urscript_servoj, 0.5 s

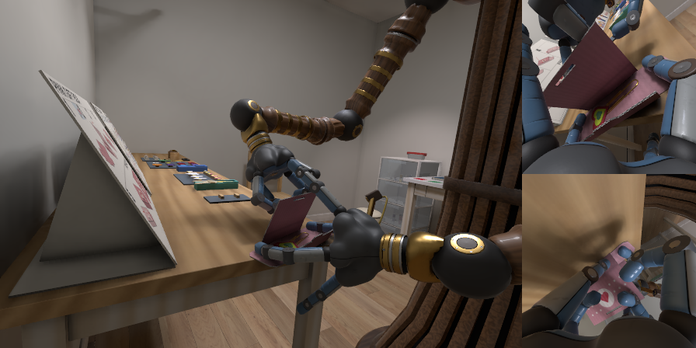R joints 54 23 -69 86 58 -101 -97, 549 -123 35, -28 54 -79, -36 71 61, 25, tips 0 -10 184, 35 0 132, 0 34 132, -34 0 132. L joints 75 23 -119 78 133 -28 -29, 582 -75 11, 44 -88 -18, -89 -45 0, 156, tips 0 88 179, 146 0 157, 0 -88 179, -146 0 158. Torso joints 496. Camera 841 352 211, -39 -91 -15, -92 38 7
servoj([0.9444, 0.3945, -1.2026, 1.5062, 1.0199, -1.7586, -1.6881]) # right
rq_move(222) # right
set_thumb([0.000, -0.010, 0.184]) # right
set_index([0.035, 0.000, 0.132]) # right
set_middle([0.000, 0.034, 0.132]) # right
set_ring([-0.034, 0.000, 0.132]) # right
servoj([1.3174, 0.4041, -2.0827, 1.3635, 2.3222, -0.4807, -0.5049]) # left
rq_move(52) # left
set_thumb([0.000, 0.088, 0.179]) # left
set_index([0.146, 0.000, 0.157]) # left
set_middle([0.000, -0.088, 0.179]) # left
set_ring([-0.146, 0.000, 0.158]) # left
set_torso([0.496])

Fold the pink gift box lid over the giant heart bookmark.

servoj([0.9162, 0.4568, -1.1235, 1.4201, 1.1614, -1.8018, -1.7393]) # right
rq_move(235) # right
set_thumb([0.000, 0.000, 0.179]) # right
set_middle([0.000, 0.035, 0.132]) # right
servoj([1.3128, 0.4040, -2.0810, 1.3576, 2.3183, -0.4760, -0.5043]) # left
rq_move(48) # left
set_thumb([0.000, 0.089, 0.179]) # left
set_middle([-0.008, -0.089, 0.179]) # left
